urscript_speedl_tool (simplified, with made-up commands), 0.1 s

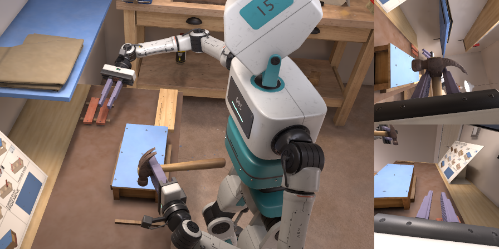R -252 998 1224, -26 35 -90, -96 0 28, 24. L -50 887 819, -40 0 92, 0 -100 0, 32. Base. Camera 1974, 4 66 75, 100 -6 0

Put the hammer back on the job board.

right: speedl(in_tool([-0.001, 0.003, 0.003, 0.00, 0.00, 0.00]), a=5)
right: rq_move(208)
left: speedl(in_tool([-0.003, 0.000, -0.001, 0.00, 0.04, 0.00]), a=5)
left: rq_move(253)
set_base([0.001, 0.000, -0.05])
